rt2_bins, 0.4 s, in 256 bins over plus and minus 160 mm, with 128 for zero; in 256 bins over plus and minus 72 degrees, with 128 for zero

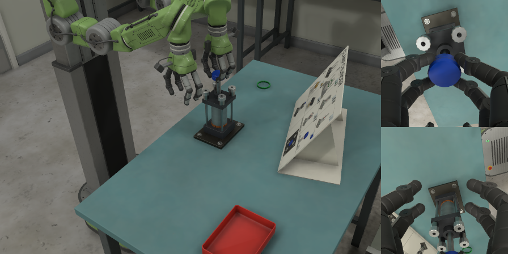R 537 -157 241, 0 0 -100, -96 26 0, 59, tips 18 -37 146, 18 37 146, -18 37 146, -18 -37 146. L 567 -5 243, 0 0 -100, 96 -27 0, 23, tips 19 20 145, 18 -20 145, -18 -19 145, -18 19 145. Base. Camera 1219 -993 935, -49 62 -61, 81 59 -5

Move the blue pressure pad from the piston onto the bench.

0 128 127 128 128 128 128 136 128 128 128 128 128 128 128 128 128 128 128 128 127 156 169 128 128 128 239 128 124 126 129 135 124 128 136 123 129 121 125 128 128 128
